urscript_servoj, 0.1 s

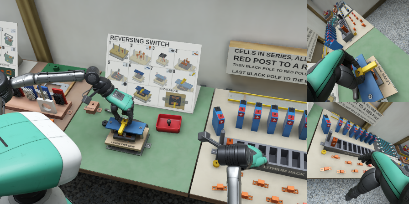R joints 73 65 -39 109 -113 89 -147, 535 -308 1069, 0 0 -100, 100 0 0, 96, tips 15 -12 123, 21 106 124, 4 106 125, -13 107 122, -28 104 102. L joints 119 64 -109 106 118 -53 -31, 500 175 977, -1 -3 -100, -43 90 -2, 10, tips 16 -29 124, 16 -62 126, 7 -45 63, -10 -43 56, -22 -42 51. Torso joints 224. Base. Camera -41 -550 1926, 50 52 -69, 68 -73 -5
servoj([1.2782, 1.1350, -0.6751, 1.8980, -1.9802, 1.5602, -2.5696]) # right
rq_move(0) # right
set_thumb([0.015, -0.012, 0.123]) # right
set_index([0.021, 0.106, 0.124]) # right
set_middle([0.004, 0.106, 0.125]) # right
set_ring([-0.013, 0.107, 0.122]) # right
set_little([-0.028, 0.104, 0.102]) # right
servoj([2.0721, 1.1122, -1.9086, 1.8447, 2.0549, -0.9216, -0.5397]) # left
rq_move(229) # left
set_thumb([0.016, -0.029, 0.124]) # left
set_index([0.016, -0.062, 0.126]) # left
set_middle([0.007, -0.045, 0.063]) # left
set_ring([-0.010, -0.043, 0.056]) # left
set_little([-0.022, -0.042, 0.051]) # left
set_torso([0.224])
set_base([0.000, 0.000, 0.0000])

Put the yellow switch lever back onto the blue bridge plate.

servoj([1.2780, 1.1361, -0.6744, 1.8988, -1.9794, 1.5601, -2.5696]) # right
servoj([2.0707, 1.1098, -1.9081, 1.8438, 2.0544, -0.9195, -0.5383]) # left
rq_move(255) # left
set_thumb([0.018, -0.046, 0.119]) # left
set_index([0.018, -0.046, 0.120]) # left
set_ring([-0.010, -0.043, 0.055]) # left
set_base([0.000, 0.000, 0.0003])
